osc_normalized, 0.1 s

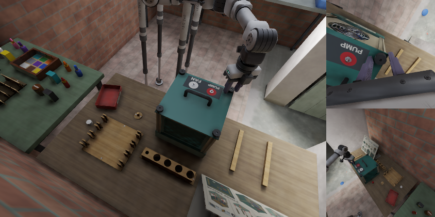R 549 533 249, 0 0 -100, -62 78 0, 38. Base. Camera 1061 455 748, -50 -22 -84, -44 90 3

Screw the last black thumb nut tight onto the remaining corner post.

[0.001, 0.001, 0.003, 0.000, 0.000, 0.343, 0.30, 0.000, 0.000, 0.000]
